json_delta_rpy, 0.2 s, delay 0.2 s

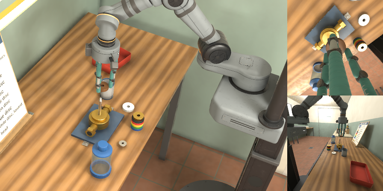R 563 212 197, 1 0 -100, -1 -100 0, 46. Camera 17 1475 1394, 21 -71 -67, -92 -38 12

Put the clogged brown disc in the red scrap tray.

{"arm": {"position": {"x": 14.8, "y": -44.8, "z": 1.1}, "rotation": {"roll": 0.1, "pitch": 0.1, "yaw": -0.5}, "grip": 0.32}}
